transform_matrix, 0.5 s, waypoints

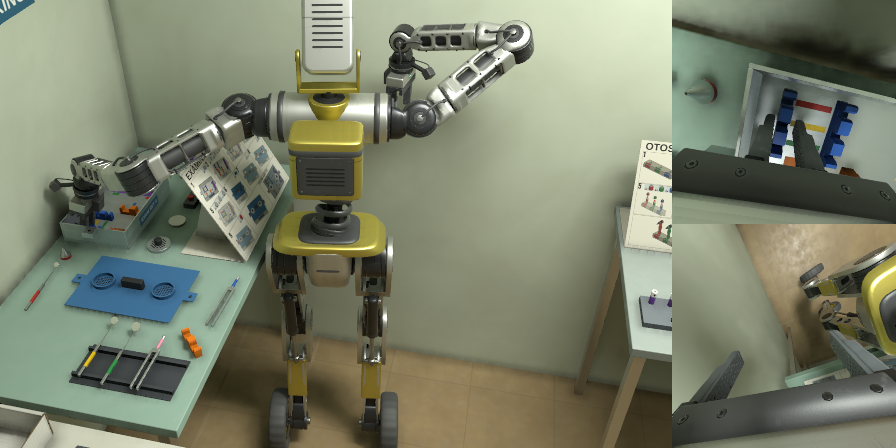R 249 -181 1134, 0 0 -100, -94 34 0, 110. L 52 699 850, 2 18 -98, 99 -17 -1, 24. Base. Camera -1548 -123 2105, 79 6 -61, 6 -100 -1
right matrix: -0.339 -0.941 -0.001 0.249 -0.941 0.339 -0.002 -0.181 0.002 0.000 -1.000 1.134; gripper: 0.110
left matrix: 0.165 0.986 0.020 0.052 0.969 -0.166 0.185 0.699 0.186 -0.011 -0.983 0.850; gripper: 0.024
base: 0.000 0.000 0.000

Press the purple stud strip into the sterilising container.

right matrix: -0.339 -0.941 -0.001 0.249 -0.941 0.339 -0.002 -0.181 0.002 0.000 -1.000 1.133
left matrix: 0.199 0.980 0.026 0.059 0.964 -0.200 0.176 0.694 0.178 -0.010 -0.984 0.892
base: 0.000 0.000 0.001
